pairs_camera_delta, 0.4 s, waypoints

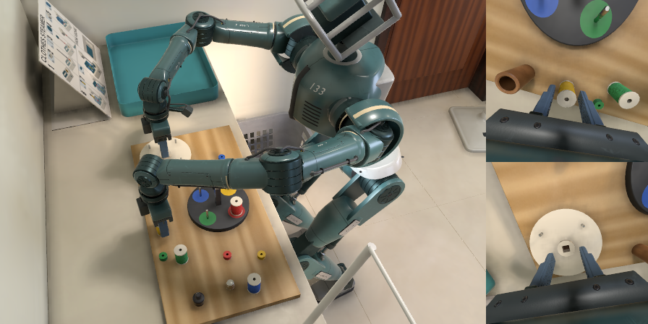R -235 -44 1358, 0 68 73, 32 69 -65, 48. L -211 162 1201, 0 68 74, 39 68 -62, 44. Base. Camera 1045, 0 -68 -74

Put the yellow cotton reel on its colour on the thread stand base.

R: position x=+0 y=+0 z=+0 rotation rx=+0.0 ry=-0.1 rz=+0.0 | L: grip=-22 | base forward=+0 left=+0 turn_left=+0.0
